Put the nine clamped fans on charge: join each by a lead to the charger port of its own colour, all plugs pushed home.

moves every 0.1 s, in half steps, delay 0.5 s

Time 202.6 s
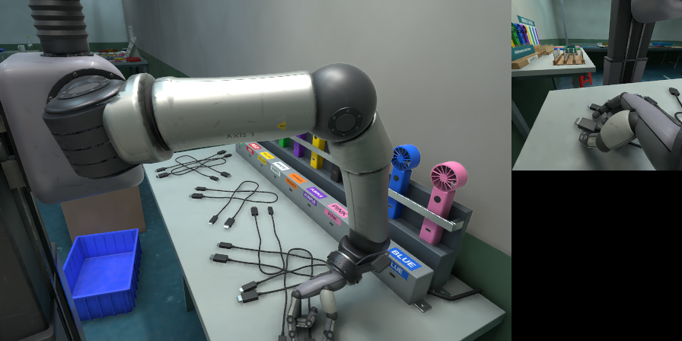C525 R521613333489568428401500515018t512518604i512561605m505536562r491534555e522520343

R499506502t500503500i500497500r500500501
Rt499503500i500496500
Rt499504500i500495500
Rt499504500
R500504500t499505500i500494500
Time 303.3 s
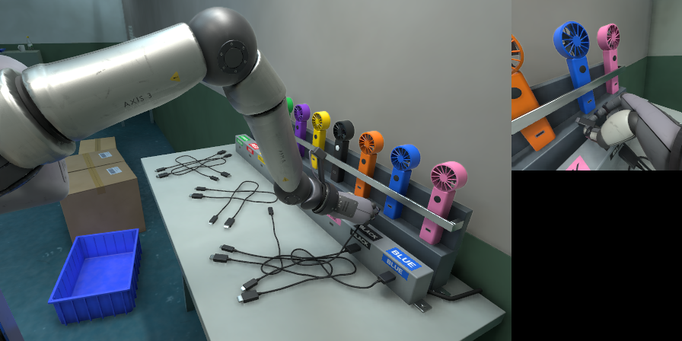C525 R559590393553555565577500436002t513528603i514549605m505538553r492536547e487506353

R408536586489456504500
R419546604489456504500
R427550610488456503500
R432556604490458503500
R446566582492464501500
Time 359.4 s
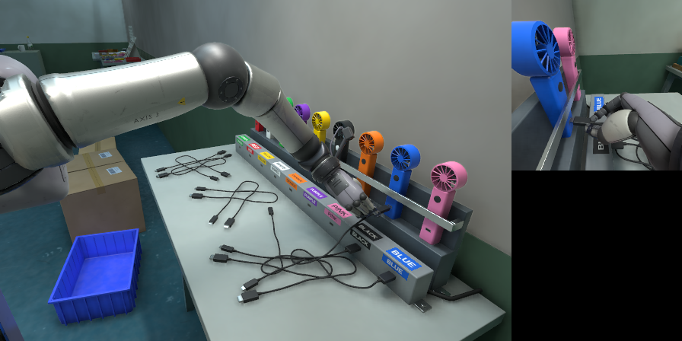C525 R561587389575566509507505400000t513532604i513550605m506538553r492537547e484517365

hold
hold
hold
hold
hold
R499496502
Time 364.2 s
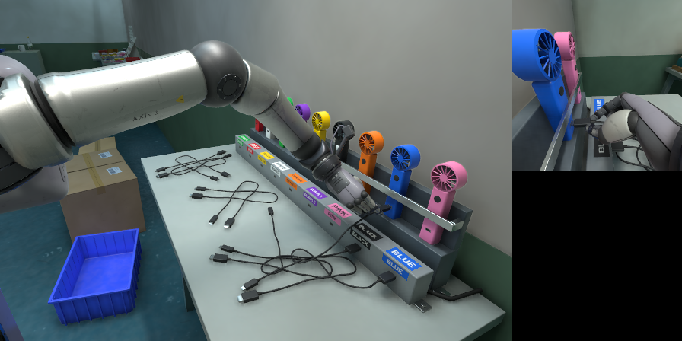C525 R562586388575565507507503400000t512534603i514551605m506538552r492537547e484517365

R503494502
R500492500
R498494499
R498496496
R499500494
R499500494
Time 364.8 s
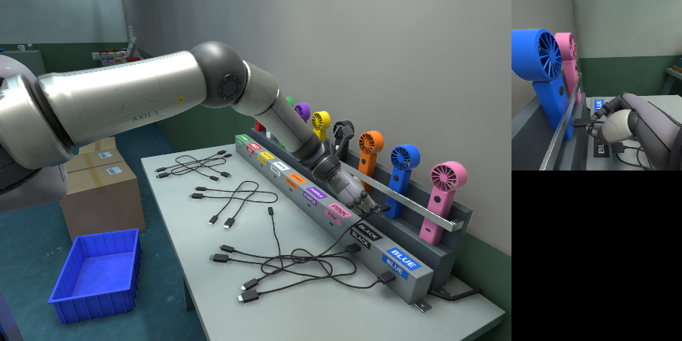C525 R562586388575565507507503400000t512533603i514551605m506538552r492537547e484516365

Rt502508498i501490497
Rt501505499i500493498
Rt502505499m500500501r500499501
Rm500500502
hold
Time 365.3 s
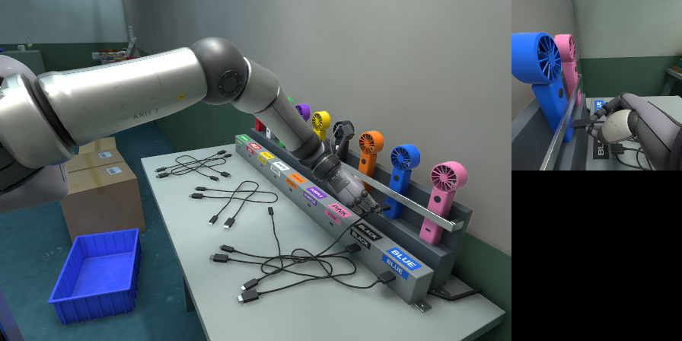C525 R562585387575565508507503400000t512533604i514550605m506538552r492537547e484515365

hold
hold
R501498498
hold
hold
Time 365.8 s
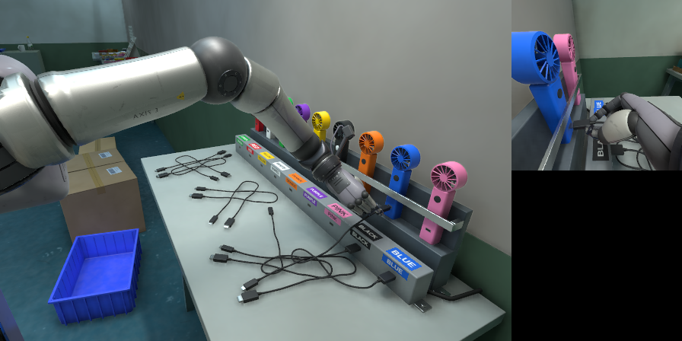C525 R562585387575565508507503400000t511531604i513550605m506538554r492536548e484515365

Rt502507498i501492498r500500501
Rt503508497i502491497
Rt503510497i502489497m500500499r500500499
Rt503511496i502487495
R499498502502500501500t503513496i502486495
R496498505508500503500t503514495i502485494
R494498505511500506500
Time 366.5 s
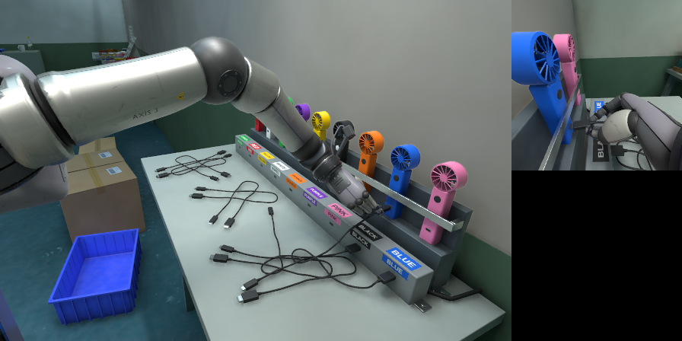C525 R562585387575565508507503400000t510532604i513550606m506538554r492536548e484515364

R495500506515500506500r500501500
R495500506512500507500t503511496i502488495m500500499
R495500506t503507498i502492498
R495498506t502506498i501493498m499500500
Rm500500501r500499501
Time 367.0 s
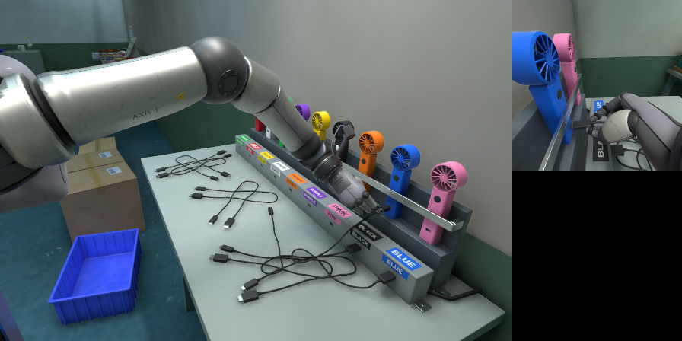C525 R562585387575566509507505400000t510532604i513550605m506538553r492536547e484514364

R498498506
Rm500500501
Rt501507498
Rt501508498i501490497
Rt501510497i502489496
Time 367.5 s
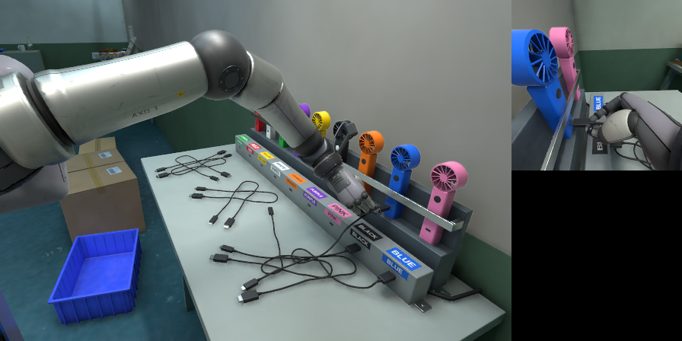C525 R561586388572568513507512401000t512532604i513550606m505538553r492537547e485513362

Rt501511496i502487495m500500499r500501499
Rt502514494i503484494
R502500501498500499500t502516493i503482493
R503500500497500498500
R506500499495500496500t502516494
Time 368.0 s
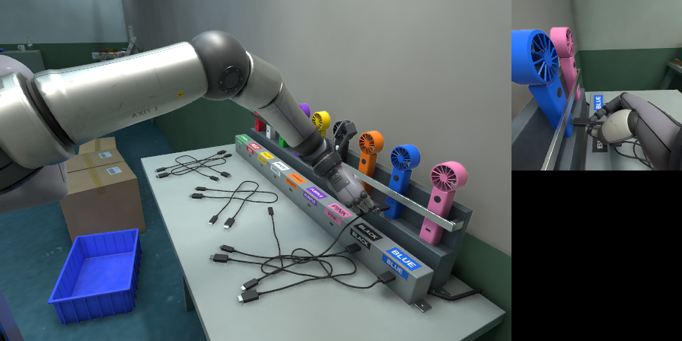C525 R561586389572568513507512401000t512532604i513550606m505538554r492536548e485513363

R507500500495500496500
R508500503
R509498504
hold
hold
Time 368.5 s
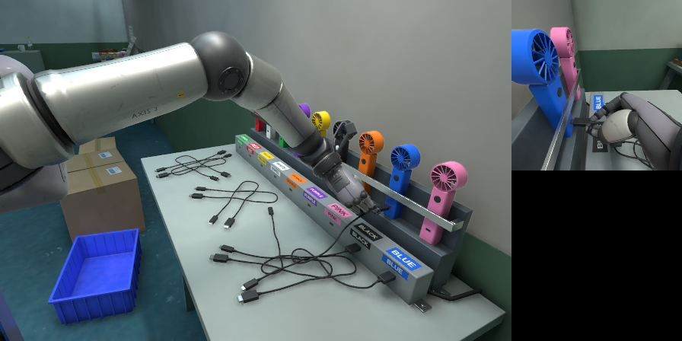C525 R561586389573567512506511401000t512533604i513550605m505538553r492537547e485514363

R506500505
hold
R506500505498498499500
hold
hold
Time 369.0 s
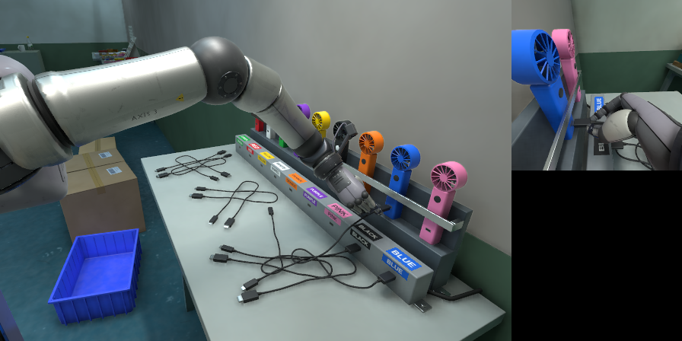C525 R562586388574567511506509401000t511534604i513551606m505538553r492537547e485515363

R503500502
R502500501497500498500
R502500501489500494500
R502500501482500491500
R502500504478498489500
R501500506480498490500
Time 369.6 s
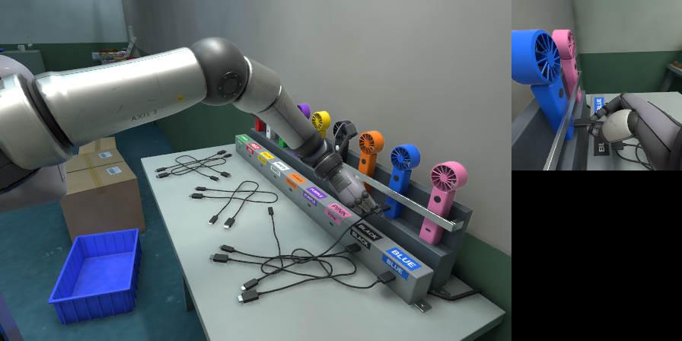C525 R562586388574567510506509401000t510534604i513551606m505538553r492537547e484515364

R500500507
R500500507
R498500509
R498500509
hold
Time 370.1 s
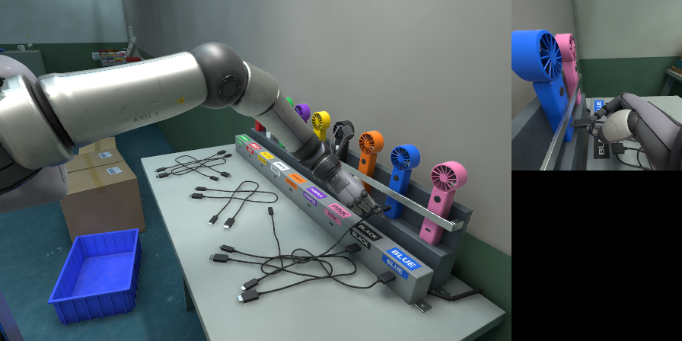C525 R562586388577564505507499400000t510534604i513551606m505538553r492537547e483518367

hold
R502498504
hold
hold
R503498502506500502500
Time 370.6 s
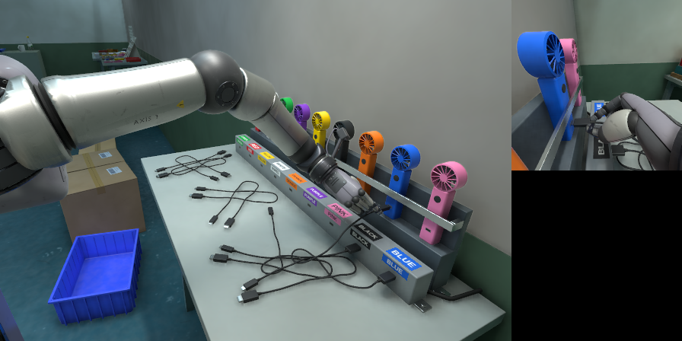C525 R561586389578563502507495400000t511534604i513551606m505538553r492537547e482520368

R503498502514500505500
R504498501517500508500
R506498499518500509500
R507498500
R507498500
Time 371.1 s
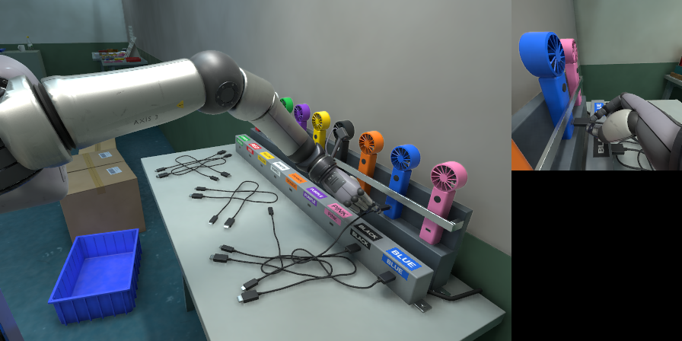C525 R561586389578563502507495400000t511534604i513551606m505538553r492537547e482519368

hold
hold
hold
R508500503503498500500t504517493i504479491
R509500504
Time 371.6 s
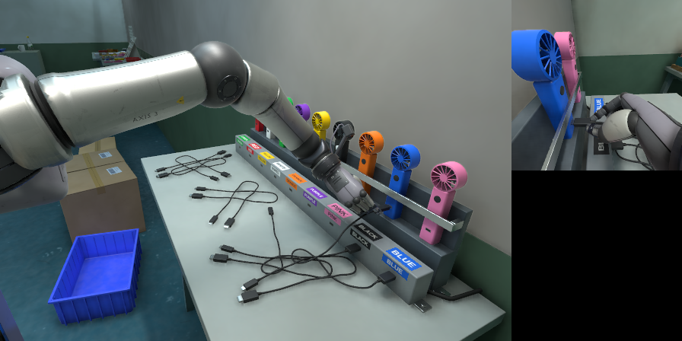C525 R561586389575566508506506400000t511534604i513551606m505538553r492537547e484516365

R514500505504498501500
Ri504478491
R512500507
R511500508502498501500
hold
hold
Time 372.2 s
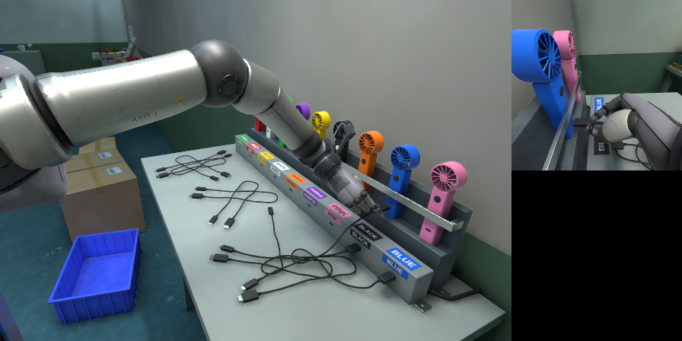C525 R562586389574566509506507400000t511535604i513551606m505538553r492537547e484516364

hold
R510498510498498496500
R509498512494498495500
R508498513490498493500
R508498513489498494500
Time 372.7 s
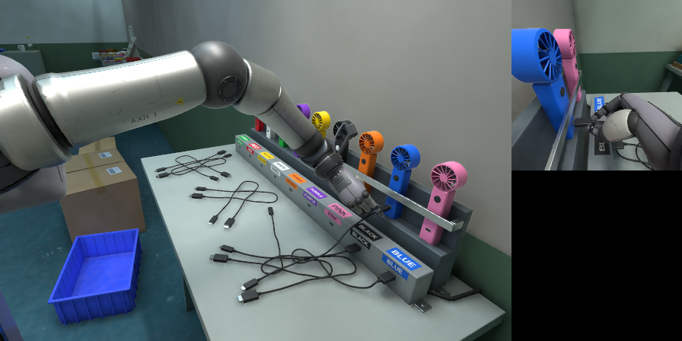C525 R562586389573567510506508401000t510536603i513552606m505538553r492537547e485516364

hold
R510500510
hold
hold
R513500510
hold
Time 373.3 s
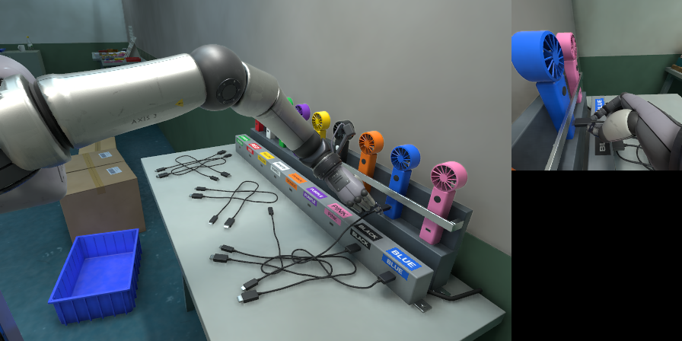C525 R562585389575566507506503400000t511536603i513552606m505538553r492537547e484518366

R516502512
hold
R516502512
hold
hold
R515502514
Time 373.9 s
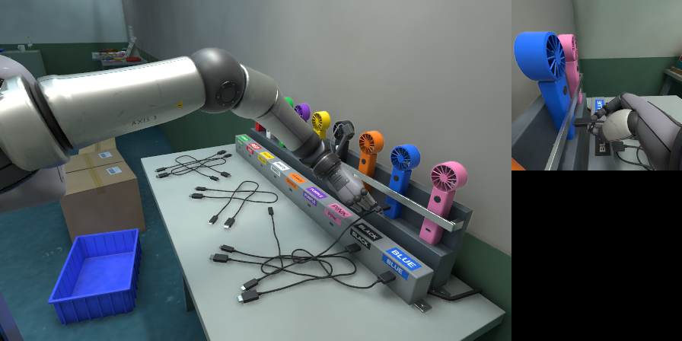C525 R562585389575566506506502400000t511536603i513553606m505538553r492537547e484519366

R515502516
R516502519
R516504519
hold
hold
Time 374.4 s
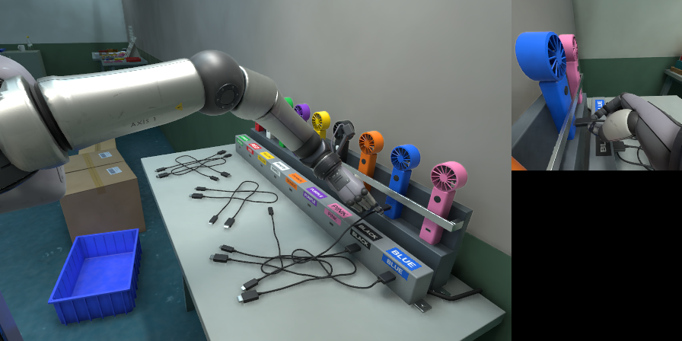C525 R562585389575566506506502400000t511537603i512554606m505538553r492537547e484520366

R516500515
hold
hold
hold
R509500504
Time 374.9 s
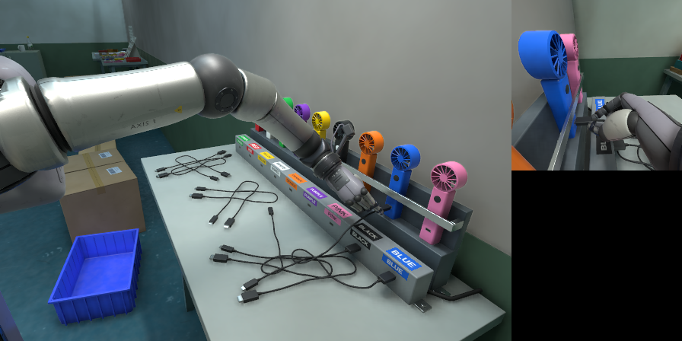C525 R562586390575566505505502400000t511539602i512556607m505538553r492537547e483521367

R504500498t503512494
R502500491t502505497i503480493m500500502r500499502
R497498488t501493500i501494497m500499503r500498505
R497498490t501485502i500504499m500499508r500499506
Rt501485501i500507499m500499505r500498506
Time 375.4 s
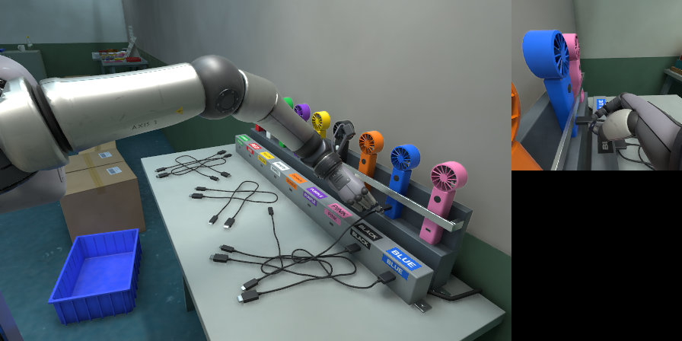C525 R563586390575566506506502400000t511539602i512555607m505537553r492537547e484521367

R494496498t501487501i500508500r500499504
R490492497t501494500i500504500m500500502
R480482497t500499500i500501500r500500501
R468474496499500502500t500498500i500502500m500501503e488456499
R458472489499498512500m500500502e489442492
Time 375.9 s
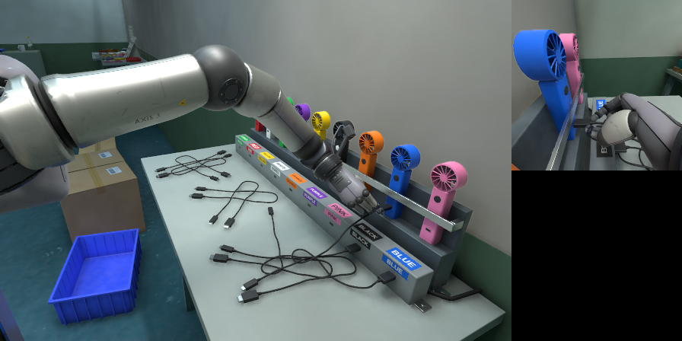C525 R563586389575565507507502400008t512525604i513555605m506536559r492535553e484517365

R450476480498496523500m500500501e492436477
R434480468496492542500
R419484459494490558500
R409492451492488567500
R406506449491486571500
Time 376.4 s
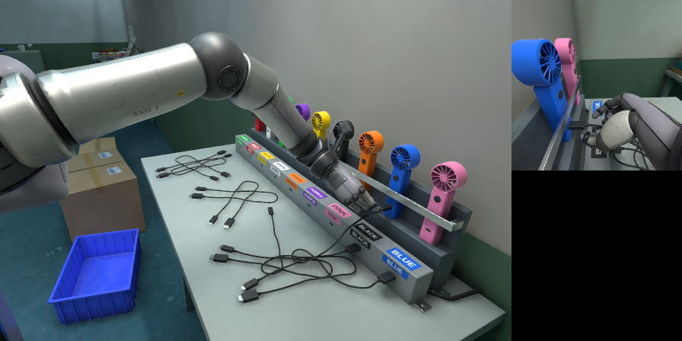C525 R558583388574566507507502400018t513518604i513561605m506536562r492534555e483511365

R406522449490486573500
R409534451487486573500
R409542451486486572500
R409544451484486571500
R409546451483486570500
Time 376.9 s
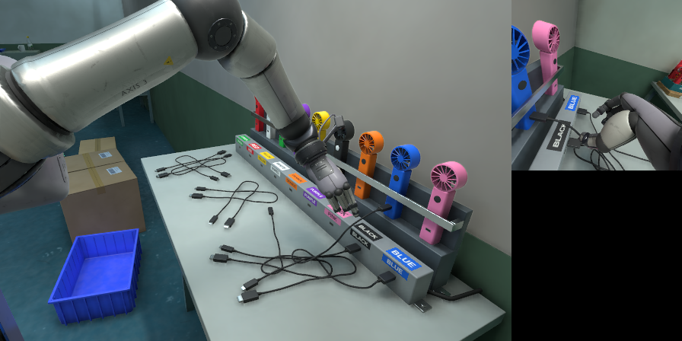C525 R542581379544590508514502401018t513518604i513561605m506536562r492534555e483497352

R409548451480486570500
R411556452478486569500
R414564455478486569500
R425570461480488560500
R439570469483488552500
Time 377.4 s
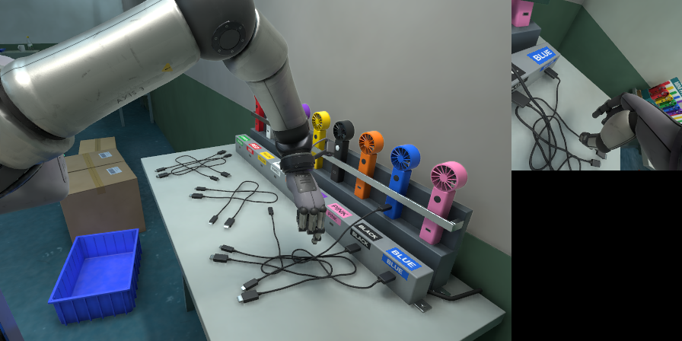C525 R521590368493600500523502403018t513518604i513561605m506536562r492534555e488499342

R454560478487492538500
R466546485490494527500
R480528493494496515500
R490512497
hold
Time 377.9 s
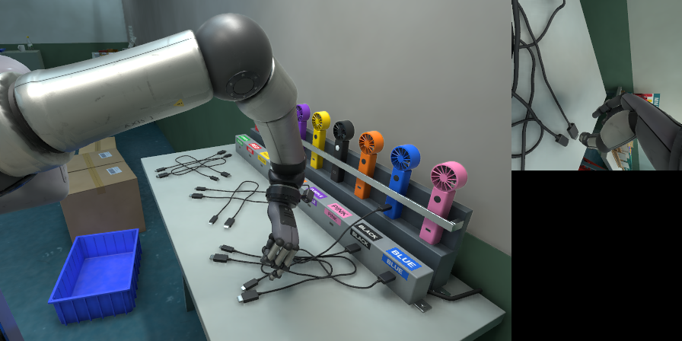C525 R503603359449585483532500405018t513518604i513561605m506536562r492534555e492511342

hold
R512494504i500501500
R524492508t500505500i500496500
R528502509t500501500i500499500
R521514506t500506499i500495499
